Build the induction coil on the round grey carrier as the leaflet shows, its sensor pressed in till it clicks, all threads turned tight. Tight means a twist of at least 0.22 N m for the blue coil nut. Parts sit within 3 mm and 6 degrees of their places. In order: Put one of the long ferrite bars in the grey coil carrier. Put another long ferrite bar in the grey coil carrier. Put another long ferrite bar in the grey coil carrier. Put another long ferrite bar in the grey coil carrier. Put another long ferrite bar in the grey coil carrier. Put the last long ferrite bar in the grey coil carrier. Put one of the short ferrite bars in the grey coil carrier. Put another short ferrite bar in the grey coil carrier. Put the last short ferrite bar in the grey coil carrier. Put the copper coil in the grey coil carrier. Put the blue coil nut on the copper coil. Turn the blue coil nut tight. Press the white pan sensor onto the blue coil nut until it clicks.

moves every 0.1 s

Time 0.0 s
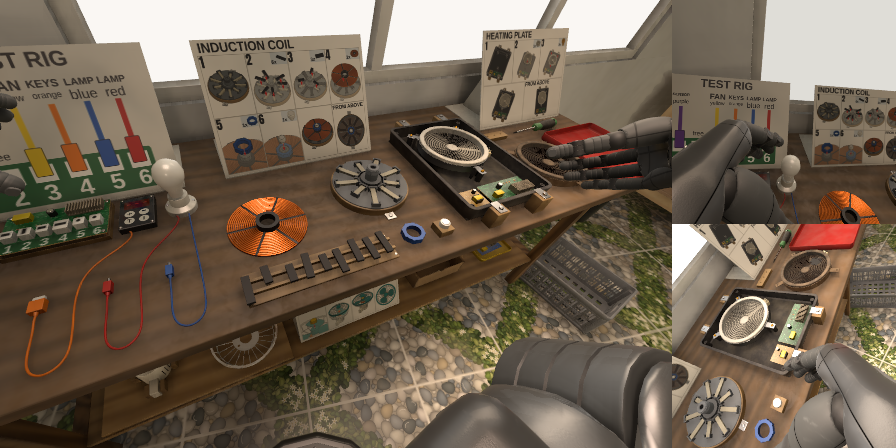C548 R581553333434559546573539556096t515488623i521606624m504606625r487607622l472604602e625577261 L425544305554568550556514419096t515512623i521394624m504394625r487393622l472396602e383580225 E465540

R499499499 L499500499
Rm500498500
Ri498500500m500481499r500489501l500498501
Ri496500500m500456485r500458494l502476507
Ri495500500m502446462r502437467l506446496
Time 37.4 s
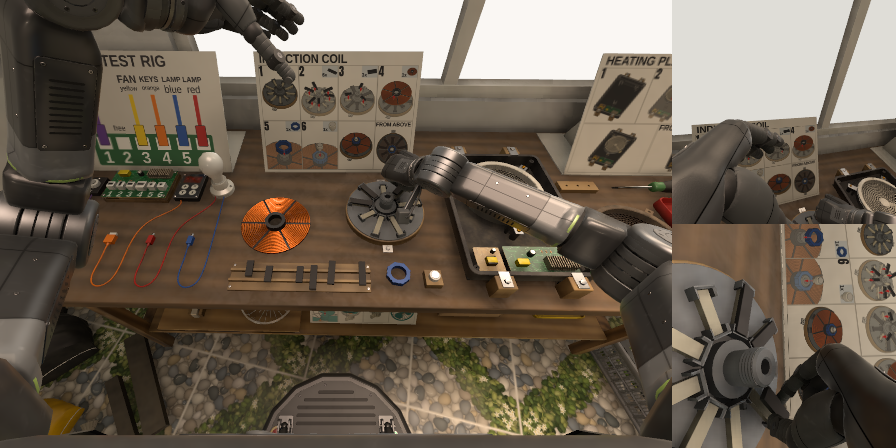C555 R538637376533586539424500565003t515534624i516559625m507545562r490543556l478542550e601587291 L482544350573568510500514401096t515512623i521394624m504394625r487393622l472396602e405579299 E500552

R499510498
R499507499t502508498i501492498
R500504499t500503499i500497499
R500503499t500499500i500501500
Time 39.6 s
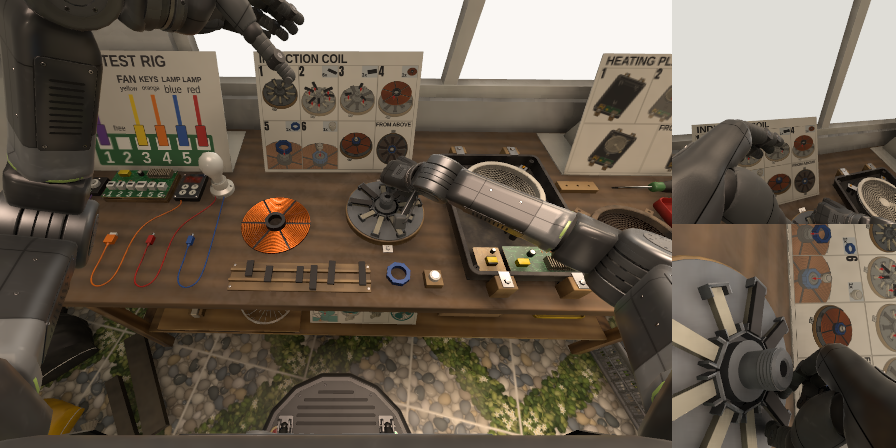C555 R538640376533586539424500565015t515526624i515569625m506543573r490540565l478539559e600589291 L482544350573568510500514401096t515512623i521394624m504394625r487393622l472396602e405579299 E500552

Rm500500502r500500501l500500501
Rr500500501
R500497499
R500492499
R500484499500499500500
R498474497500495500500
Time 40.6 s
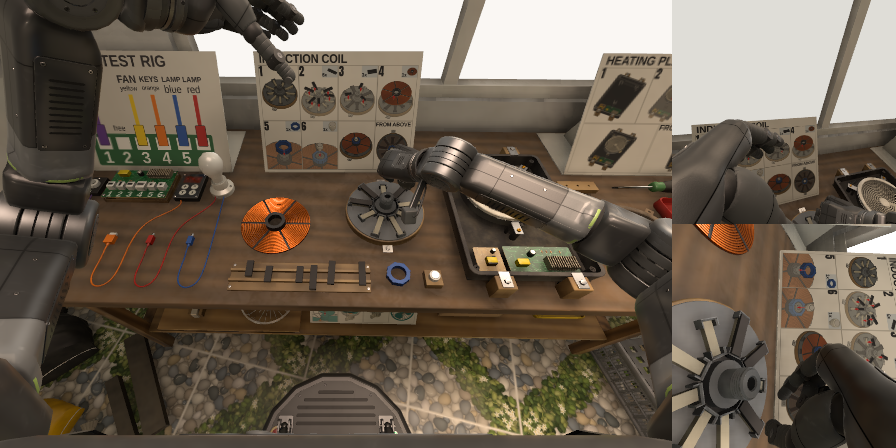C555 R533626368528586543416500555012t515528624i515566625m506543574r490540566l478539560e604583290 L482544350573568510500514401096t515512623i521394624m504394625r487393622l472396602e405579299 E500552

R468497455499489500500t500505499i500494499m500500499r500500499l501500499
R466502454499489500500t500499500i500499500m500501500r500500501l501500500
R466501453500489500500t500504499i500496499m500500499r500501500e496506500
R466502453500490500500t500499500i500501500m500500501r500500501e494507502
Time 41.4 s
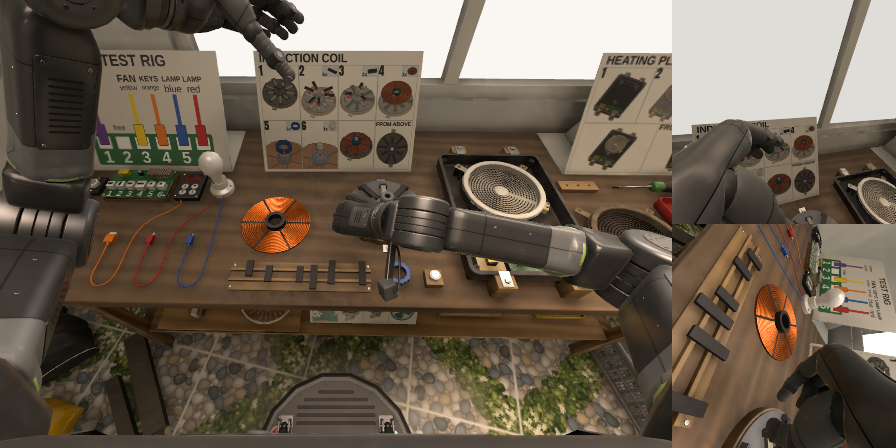C555 R506627332514586548404500528009t515530624i516564625m506543574r490540566l479539560e600589291 L482544350573568510500514401096t515512623i521394624m504394625r487393622l472396602e405578300 E500552

R469506456499489500500
R475513464500489501500
R483519474500490500500
R491520486499490500500
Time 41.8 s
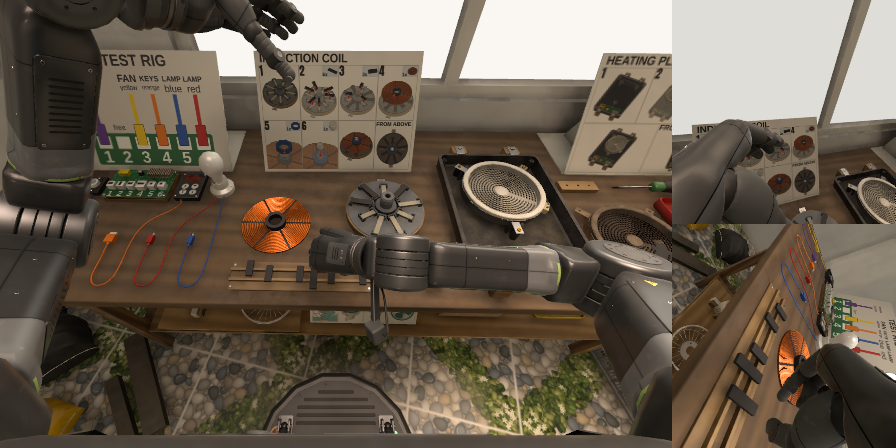C555 R497631318508587549401500515009t515529624i516564625m506543574r490540566l479539560e594595291 L482544350573568510500514401096t515512623i521394624m504394625r487393622l472396602e405579300 E500552

R497516495499491500500
R501509499500494501500
hold
hold
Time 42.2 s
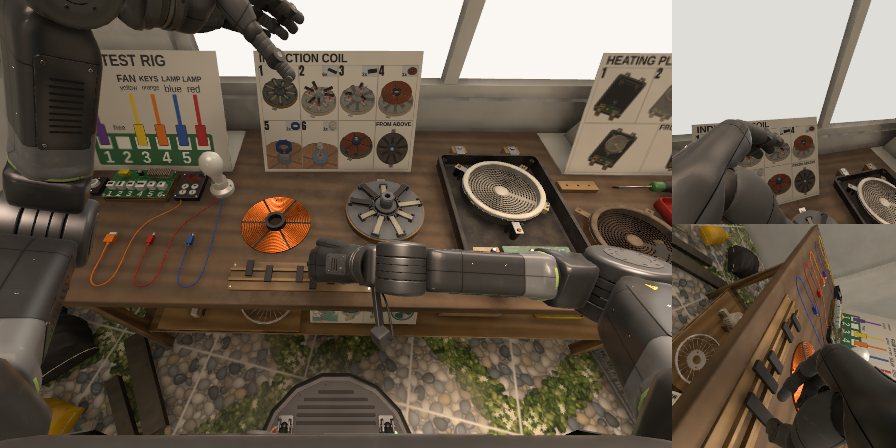C555 R495636316502587549400500505009t515529624i516564625m506543574r490540566l479539560e596596289 L482544350573568510500514401096t515512623i521394624m504394625r487393622l472396602e405579300 E500552

hold
R500507499
R500515499
R500518498499499500500
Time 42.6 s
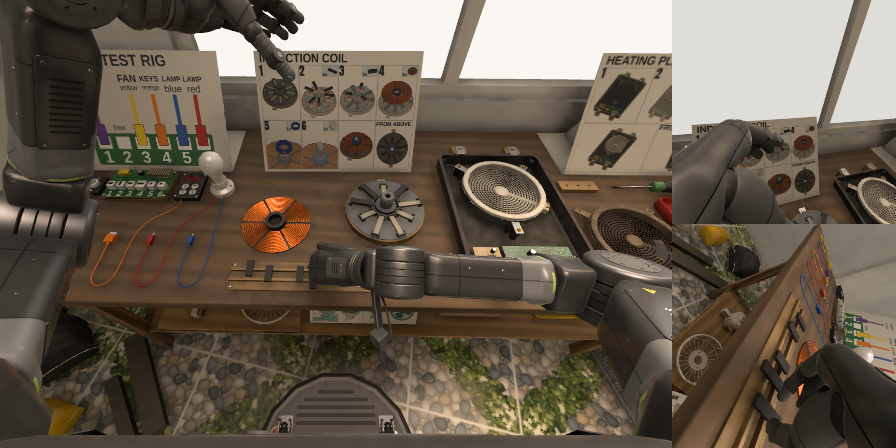C555 R495640316502587549400500505009t515529624i516564625m506543574r490540566l479539560e596597288 L482544350573568510500514401096t515512623i521394624m504394625r487393622l472396602e405579300 E500552

R500514499t500501500i500499500
R500509499t500504500i500497500e500500499
hold
Ri500496500
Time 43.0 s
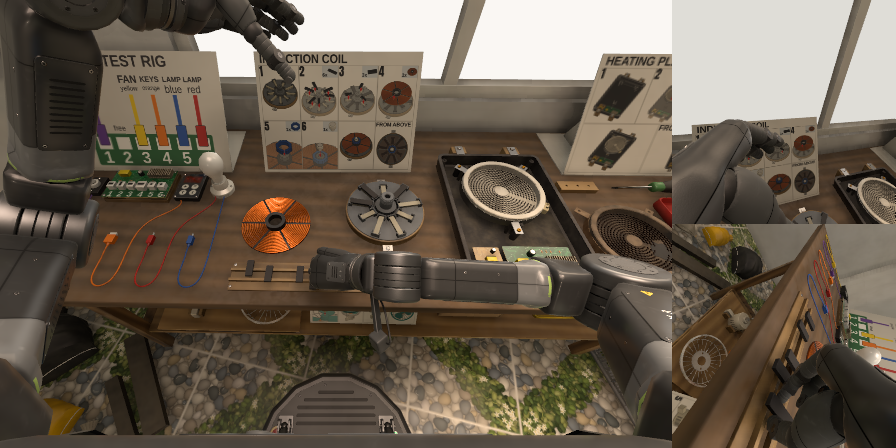C555 R495644316502587549400500504005t515533624i516562625m506543574r490540566l479539560e596598288 L482544350573568510500514401096t515512623i521394624m504394625r487393622l472396602e405579300 E500552

Rt500503500i500496500
Rt500499500i500499500
Rt501503499i501497499m500500499r500500499l500500499
Rt501508498i501493498m500500497r500500497l500500498
R500496499t501511497i501491497l500500497
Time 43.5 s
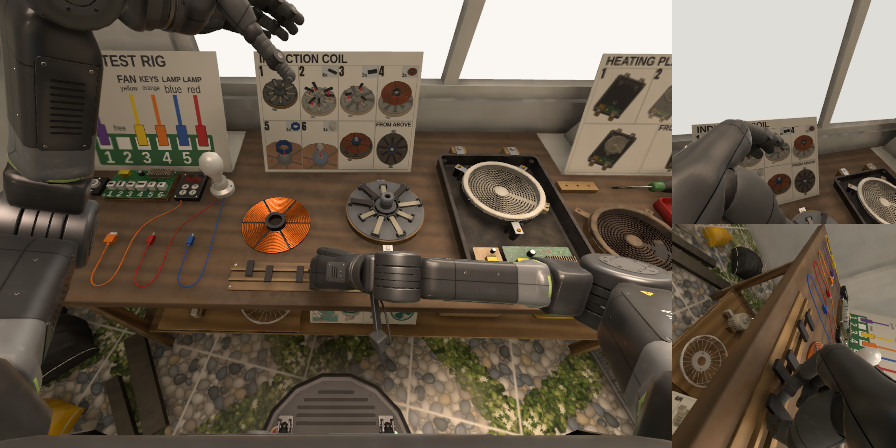C555 R495644316502587549400500504003t515533624i516560625m506544573r490540565l479539559e596598288 L482544350573568510500514401096t515512623i521394624m504394625r487393622l472396602e405579300 E500552

R500491499i501491497m500500497r500500497
R501481500501503500500t501510497i502490497m500500497r500500497l501500497
R502471502501509500500m500500497r500500497
R506465507500515500500m500500497r500500497l501501498
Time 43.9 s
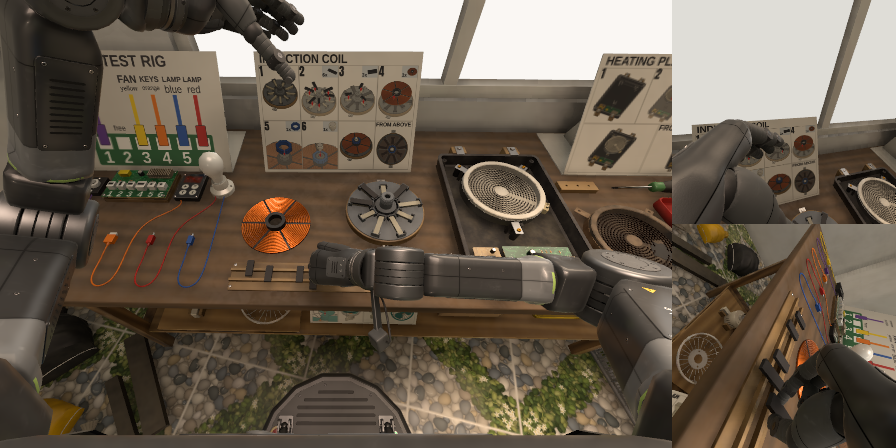C555 R495639316503587549400500507002t515534624i516559625m507544570r491540562l479539556e595597289 L482544350573568510500514401096t515512623i521394624m504394625r487393622l472396602e405579300 E500552

R513466515500519499500m500500497r500500497l500500498
R521474523500520499500
R527484529500521500500m500500497r499501498l500500498
R530492533500521500500
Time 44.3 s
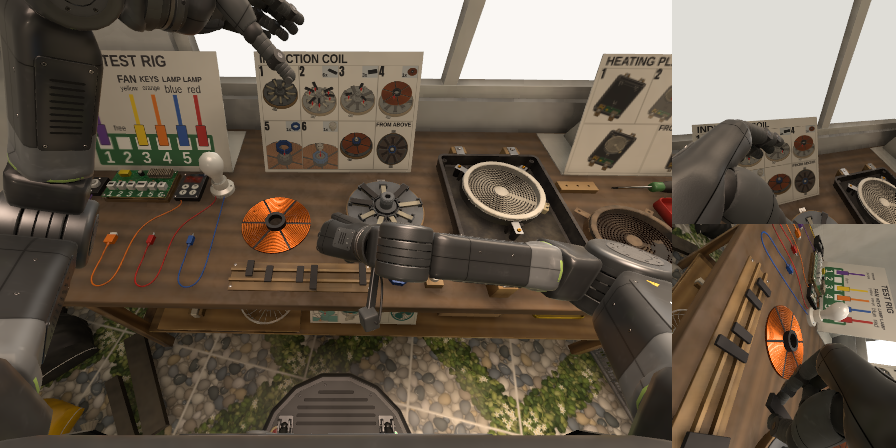C555 R503627325517587546406500535002t515534624i516559625m507544566r491540558l479540553e595594291 L482544350573568510500514401096t515512623i521394624m504394625r487393622l472396602e405579300 E500552

R531496533500521500500m500500497l500501499
R531497533501521499500m500501498r500501499l500501499e505494500
R531498533501521499500
R531497534501521499500
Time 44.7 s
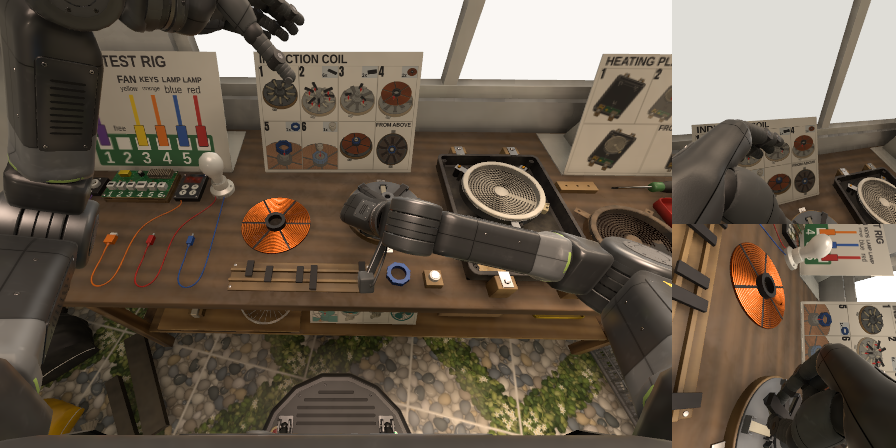C555 R515626338530587539420500560003t515534624i516559625m507545563r490541557l478541552e597593291 L482544350573568510500514401096t515512623i521394624m504394625r487393622l472396602e405579300 E500552

R531497534500521500500r500501499l500501499
R531497534500521500500
R531497533500521500500
R531498533501521500500r499501499
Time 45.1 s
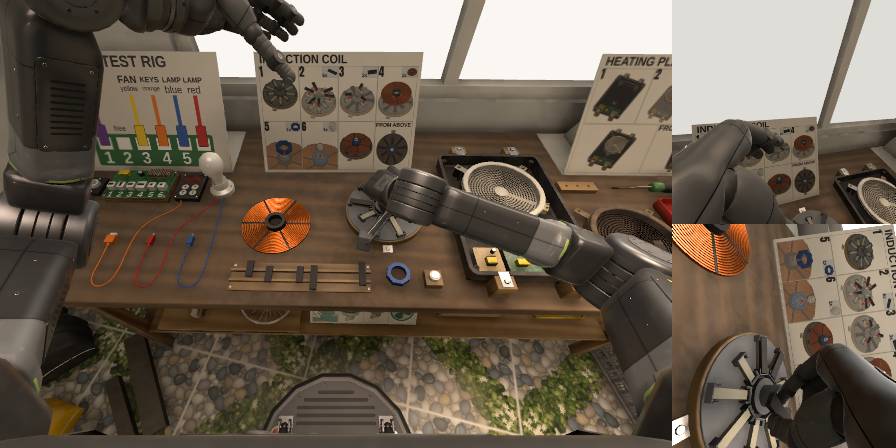C555 R528626352540587528441501581003t515534624i516559625m507545563r490542556l478542551e597592291 L482544350573568510500514401096t515512623i521394624m504394625r487393622l472396602e405579299 E500552

R531500533501521500500
R527508530501521499500
R522518524501521499500e486504507
R513524515500519500500
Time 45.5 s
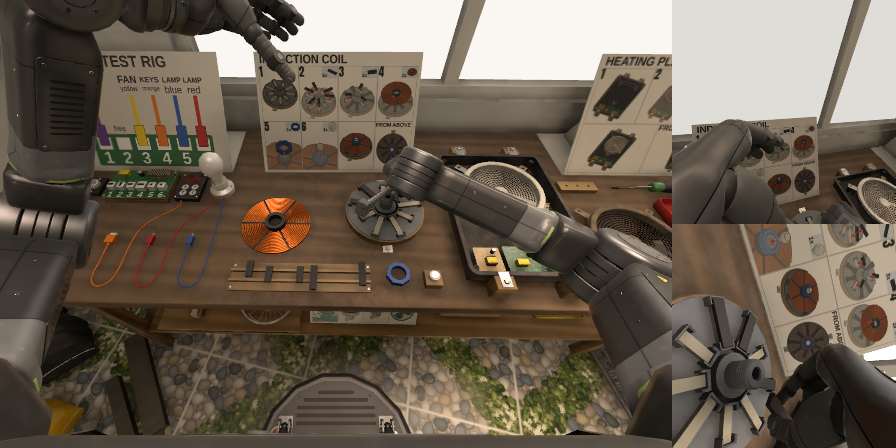C555 R539629364546587516467500594003t515534624i516559625m507545563r489542556l478542551e593592293 L482544350573568510500514401096t515512623i521394624m504394625r487393622l472396602e405579299 E500552

R506522507500516500500
R501514501501511500500
R500506499501505499500
hold
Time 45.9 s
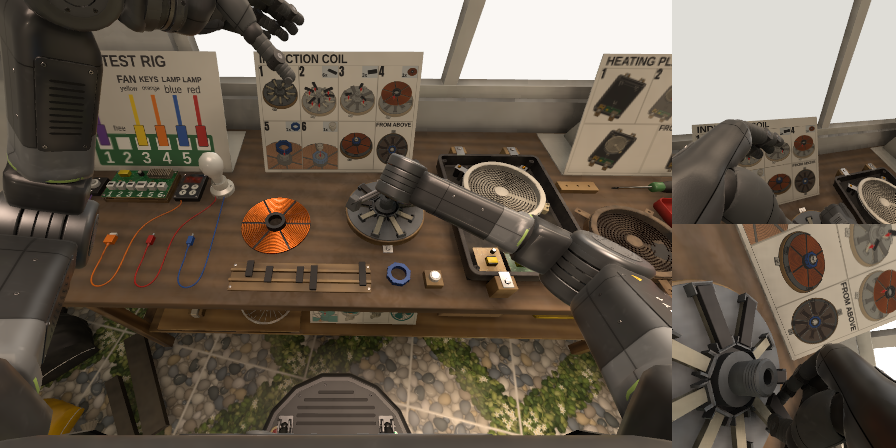C555 R541636366548587508483500599003t515534624i516559625m507545563r489542556l478542551e588595294 L482544350573568510500514401096t515512623i521394624m504394625r487393622l472396602e405579299 E500552

hold
hold
R500504499500502500500
R501509499500503500500
R500511499
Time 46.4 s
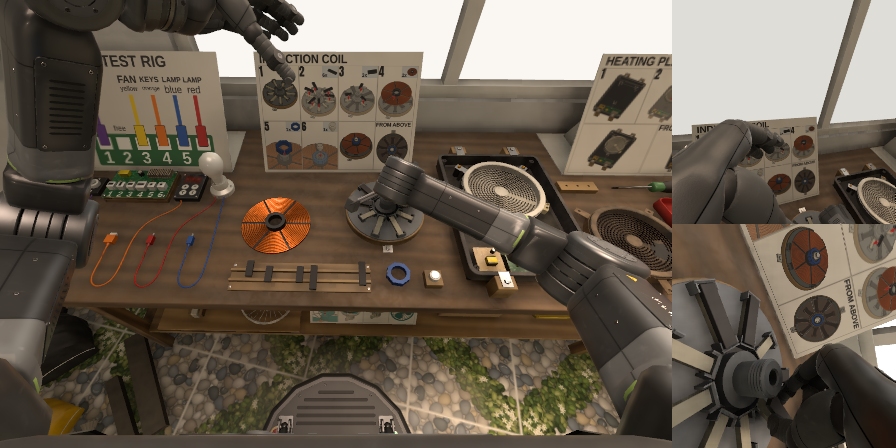C555 R541638366549587507485500599003t515534624i516559625m507545563r489542556l478542551e587596294 L482544350573568510500514401096t515512623i521394624m504394625r487393622l472396602e405579299 E500552

R500508499t502508498i501493498
R500505499t500503499i500497499
Rt500499500i500501500
R501502499t500499500
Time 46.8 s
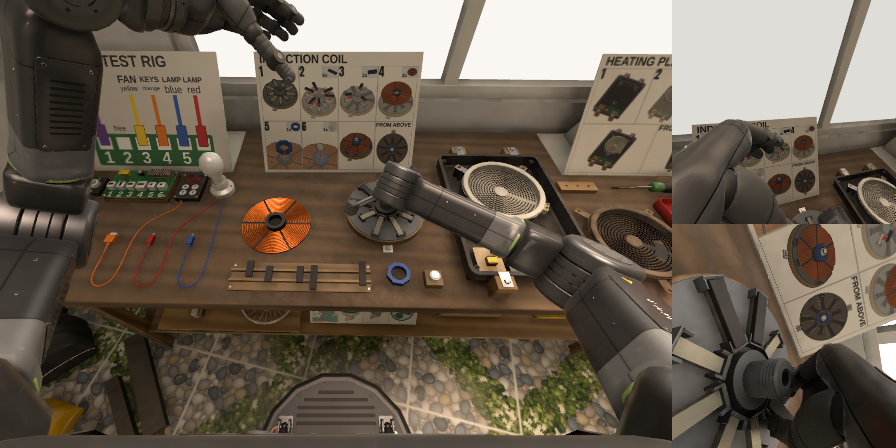C555 R541640366549587507486500599004t515533624i516560625m507545563r489542556l478542551e587597294 L482544350573568510500514401096t515512623i521394624m504394625r487393622l472396602e405579299 E500552

Rt500498500i500502500
Rt500498500i500502500
R500500499t500494500i500507500m500500502r500499502l500499501
Ri499509500m500501504r501497503
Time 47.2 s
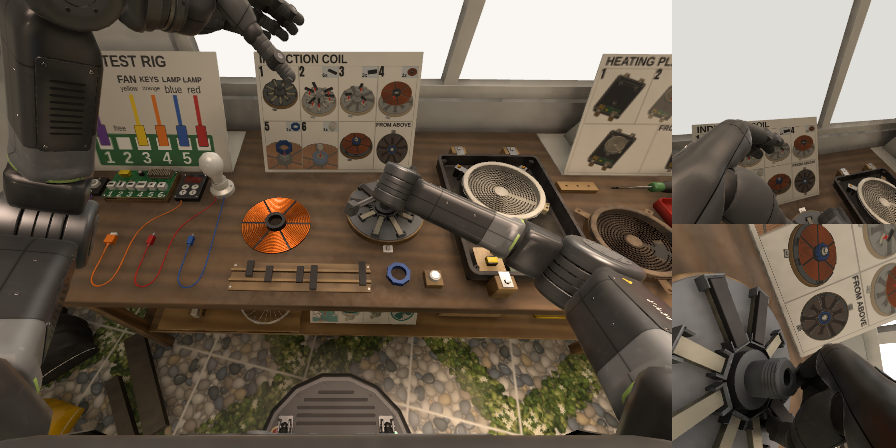C555 R541641366549587507486500599008t515530624i516562625m507545564r490542556l478541551e587597294 L482544350573568510500514401096t515512623i521394624m504394625r487393622l472396602e405579299 E500552

Ri499510500m500500505r500499506l501498505
R500498499m500498505r500499504l501499504
R500493499t500499500i499506501m500499504l501498504
R500487500i499505501r500501504l501499503
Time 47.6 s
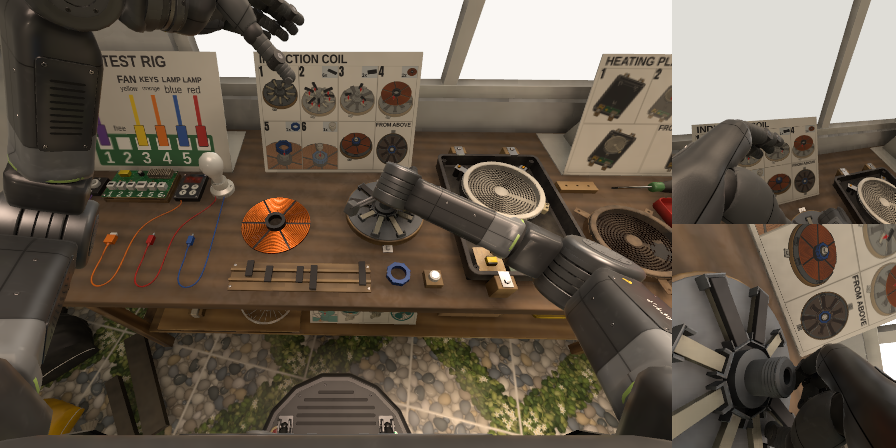C555 R541640366549587507486500599015t515526624i515569624m507544569r490540561l478540555e587597294 L482544350573568510500514401096t515512623i521394624m504394625r487393622l472396602e405579300 E500552

R499477498500495500500i499501501m500500502r500500504
R498470494500489500500t500502500i500498500m499500504r500500504l500500503
R495470487500483501500t500504501i500494500
R491474481500481501500i500494500m500500502
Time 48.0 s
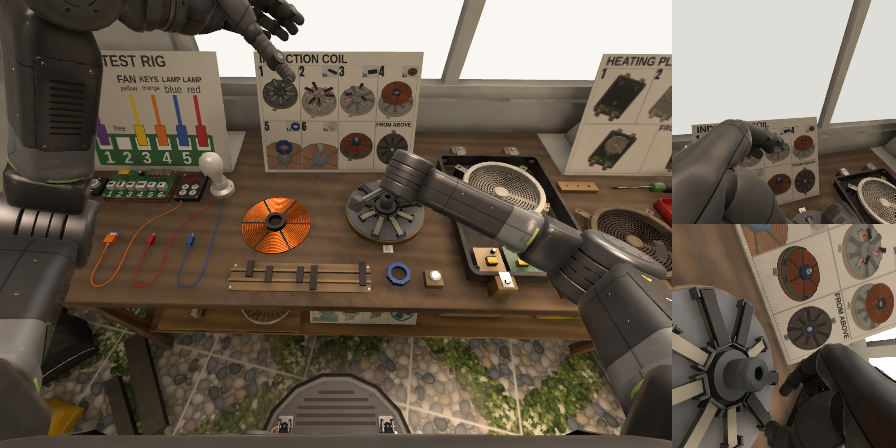C555 R540630364547587513473500596014t515528624i515570626m506544574r490540566l479538559e592593293 L482544350573568510500514401096t515512623i521394624m504394625r487393622l472396602e405579299 E500552

R487483475500480500500t500502500i500494500e519491493
R484490472500481500500t501504499i501495499r500500499e517493493
R483497470499481500500t500500499i500498500r500500499
R483500469499480500500t500499500r501500500
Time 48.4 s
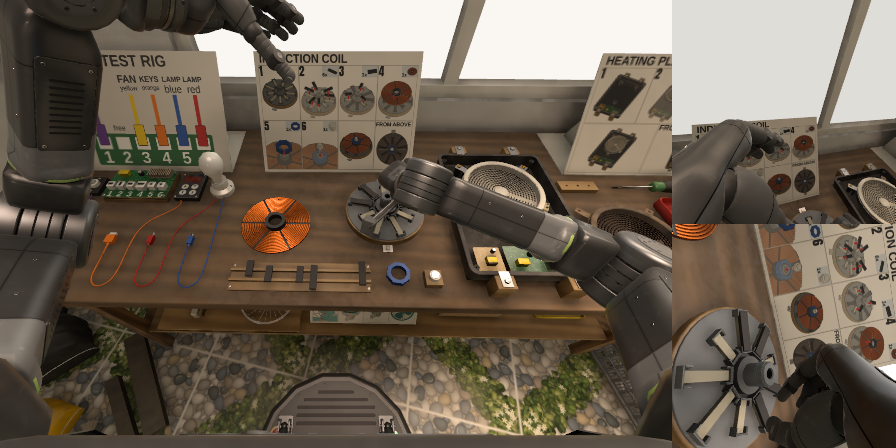C555 R534625354542587526448500585008t515531624i515564625m507544574r490540566l479538560e599591290 L482544350573568510500514401096t515512623i521394624m504394625r487393622l472396602e405579299 E500552

R484501469499480500500r500500501
R484501469499480501500
R484501469499480501500
R483502469500480501500
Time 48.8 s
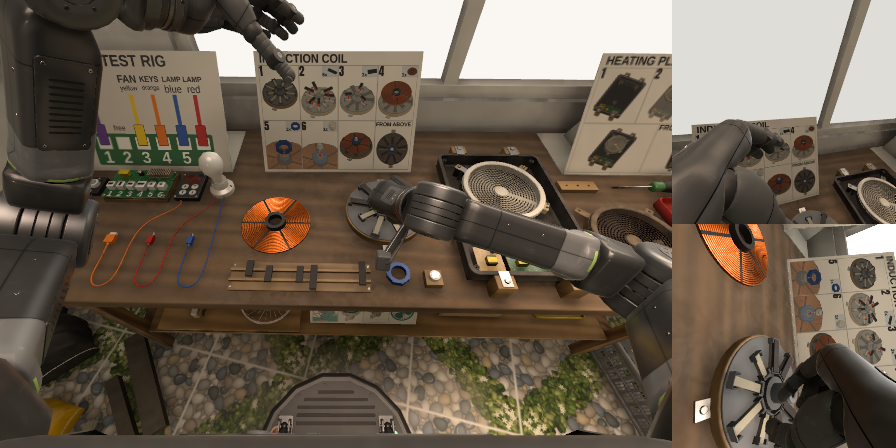C555 R527626342533588535427500568010t515529624i515565626m507544574r490540566l479539560e604591286 L482544350573568510500514401096t515512623i521394624m504394625r487393622l472396602e405579300 E500552

R484501470500481500500
R484501470500481500500
R484501470499480500500
R483502470499480500500
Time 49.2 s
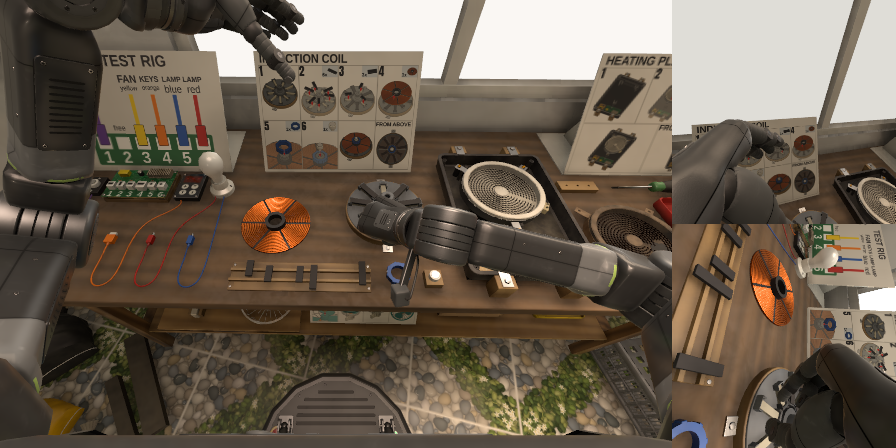C555 R521627332524587542413500549010t515529624i515565626m507544574r490540566l479539560e607590283 L482544350573568510500514401096t515512623i521394624m504394625r487393622l472396602e405579300 E500552

R484502470500480501500
R484505470500480501500
R486511473499480501500e506496495
R489517478499481500500e505496496
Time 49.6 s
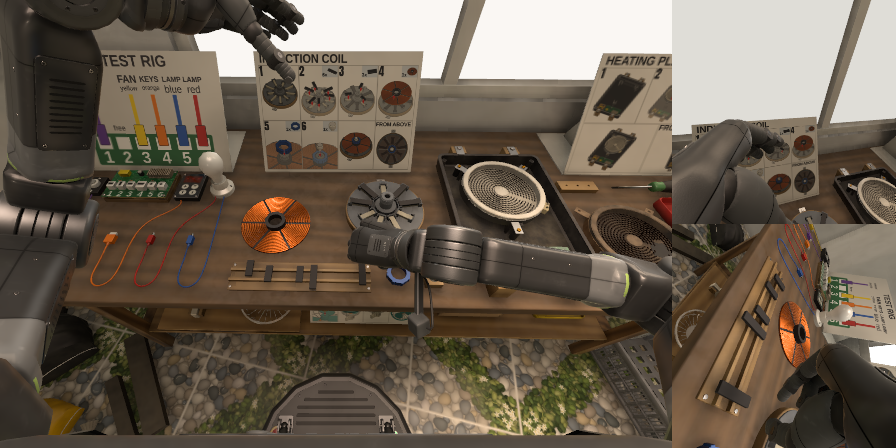C555 R514629321511588547403500523010t515529624i515565626m507544574r490540566l479539560e610590281 L482544350573568510500514401096t515512623i521394624m504394625r487393622l472396602e405579300 E500552

R494519488500484500500
R498517494500487500500
R500510499500492501500
R501503500
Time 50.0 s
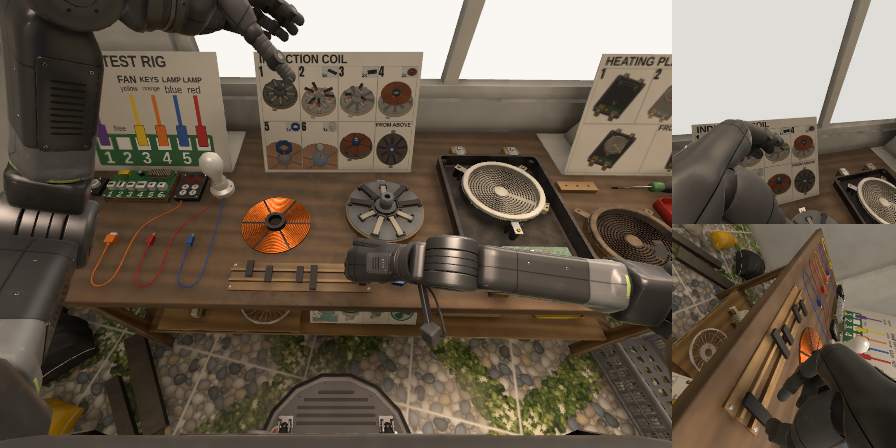C555 R512636316501588548400500501010t515529624i515565626m507544574r490540566l479539560e611589280 L482544350573568510500514401096t515512623i521394624m504394625r487393622l472396602e405579300 E500552

R500500499
hold
hold
hold
R500508499500499499500
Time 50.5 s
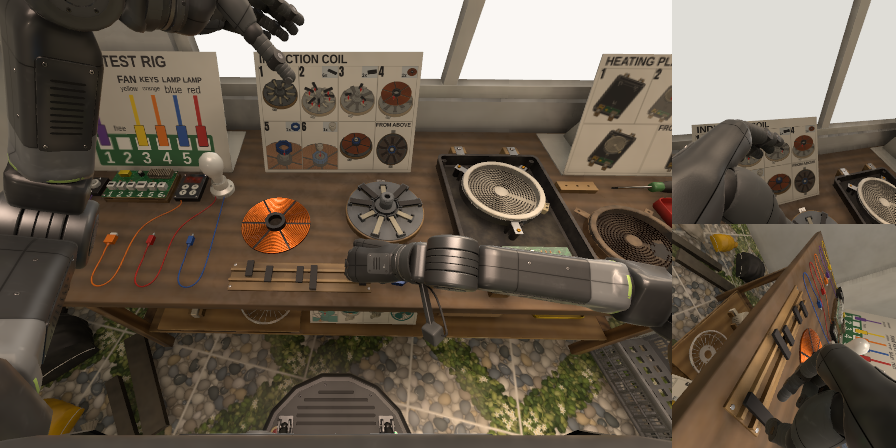C555 R512637316500588548400499501010t515529624i515565626m507544574r490540566l479539560e612588279 L482544350573568510500514401096t515512623i521394624m504394625r487393622l472396602e405579300 E500552

R500516499
R500519499
R499514500t500503500i501496500
R500508499t500505500i501494500
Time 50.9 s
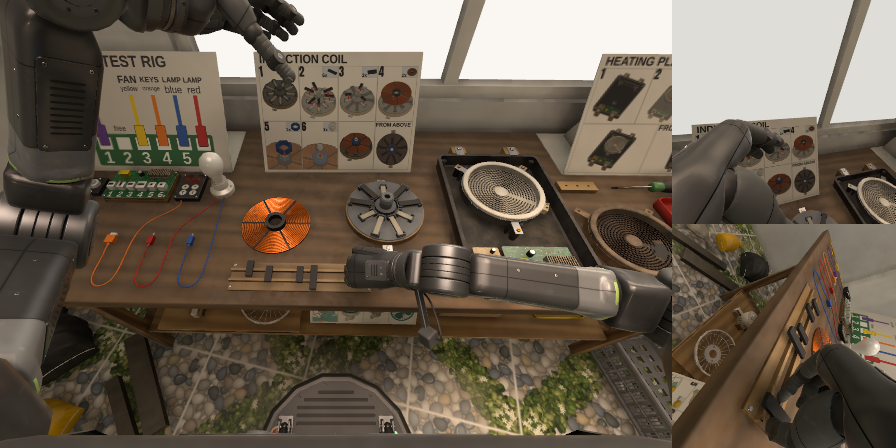C555 R511644316500588548400500500007t515531624i515563626m507544574r490540566l479539560e611591278 L482544350573568510500514401096t515512623i521394624m504394625r487393622l472396602e405579300 E500552

R500503499i501493500
R500500499t500504500i501493500
Rt500502499i500496498r500500499
Rt501507498i501492497m500500498r500500498l500501499
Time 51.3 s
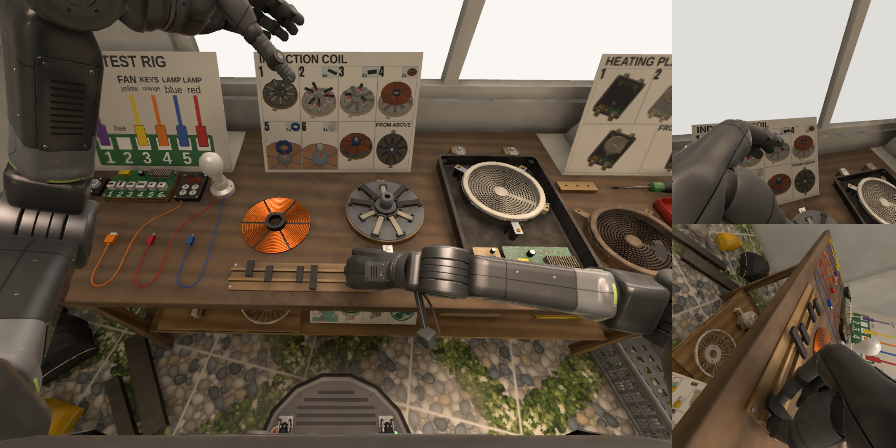C555 R512644316500588548400500500004t515532625i516559626m506544574r490540566l479539560e611592278 L482544350573568510500514401096t515512623i521394624m504394625r487393622l472396602e405579300 E500552

Rt501511496i501489495m500500497r500500497l501500497
Rt501512496i502489496m500500497r500500497l501501497
R500496499t501512496m500500497r500500497
R500491499m500500497r500500497l501500498
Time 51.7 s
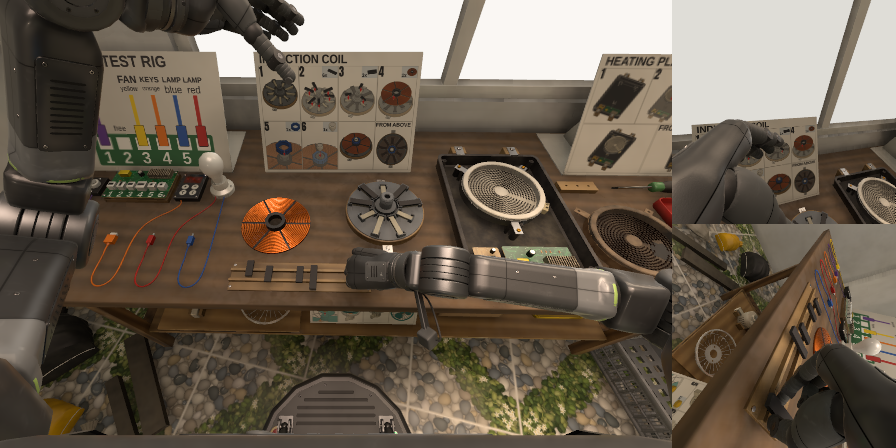C555 R512643316500588548400500500003t515533624i516558625m507544570r490540562l479540556e611592278 L482544350573568510500514401096t515512623i521394624m504394625r487393622l472396602e405579300 E500552

R501481500500498500500m500500497r500500497l500500498
R502471502500495500500t501511497m500500497r500500497l500500498
R508465510500493500500
R517464522500492500500m500500497r500501497l500501498
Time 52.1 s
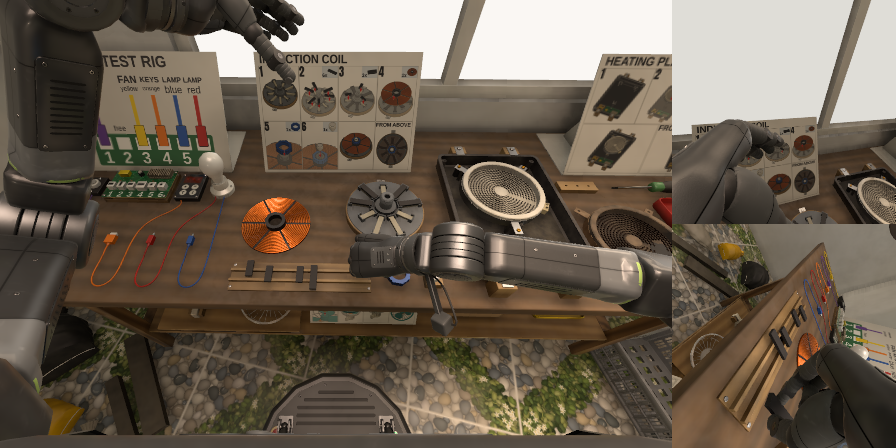C555 R513634318497588548400500494003t515533624i516558625m507544567r490540559l479540554e613585281 L482544350573568510500514401096t515512623i521394624m504394625r487393622l472396602e405579300 E500552

R527471534500492500500
R532482542500492500500m500500497l500501498
R534492545499492500500
R535498546500491500500t502512497m500501498r500501499l500501499
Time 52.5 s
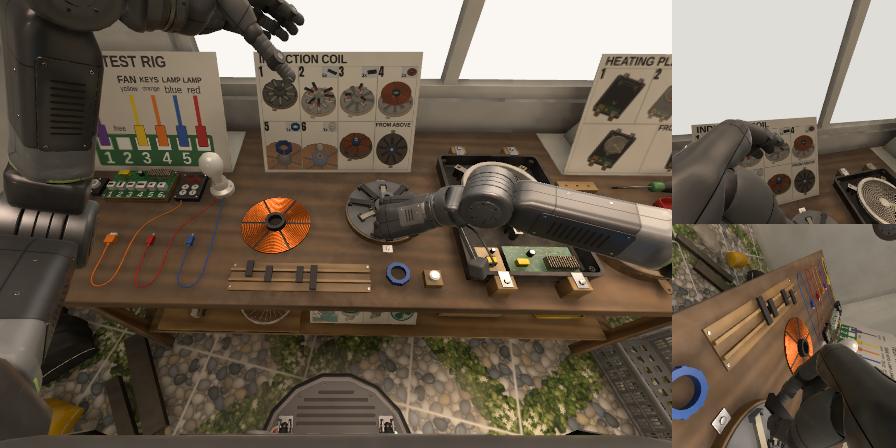C555 R524627333493588547401500484003t515533624i516558625m507544564r490541557l478541552e618572281 L482544350573568510500514401096t515512623i521394624m504394625r487393622l472396602e405579300 E500552

R531505541500491501500
R523517530500491501500
R513523516500492500500r499501499
R506522506501492499500
